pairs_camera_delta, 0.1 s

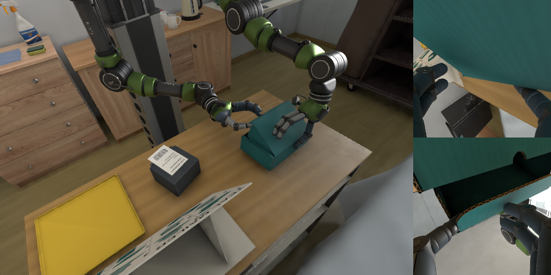R 159 -64 708, 90 25 -37, 43 -73 54, 46, tips 0 -29 145, 12 36 144, -12 32 147. L 263 6 678, -55 79 26, 76 35 54, 89, tips 0 52 146, 12 -54 147, -12 -54 147. Base. Camera 1430, -8 -69 -72

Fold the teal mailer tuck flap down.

R: position x=-2 y=+12 z=-3 rotation rx=-2.4 ry=+4.7 rz=+11.8 grip=-4 thumb thumb_x=+0 thumb_y=-5 thumb_z=+0 index index_x=+0 index_y=-18 index_z=+0 middle middle_x=+0 middle_y=+0 middle_z=+0 | L: position x=+0 y=+0 z=+7 rotation rx=+1.3 ry=-0.8 rz=-0.1 grip=+5 thumb thumb_x=+0 thumb_y=+4 thumb_z=-1 index index_x=+0 index_y=+0 index_z=+0 middle middle_x=+0 middle_y=+0 middle_z=+0 | base forward=+0 left=+0 turn_left=+0.0
